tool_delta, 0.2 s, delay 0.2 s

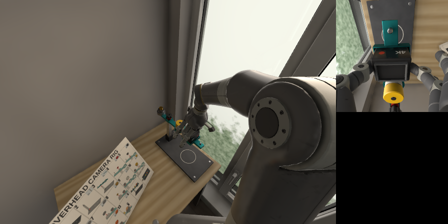R 132 576 499, -7 99 13, -82 2 -57, 66, tips 0 -46 176, 30 94 176, 0 43 178, -30 94 176. Base. Camera 831, 0 65 76, 100 0 0

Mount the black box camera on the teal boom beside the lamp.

R500500503500500500486t500506499i500500500m500489498r500500500 B500500500
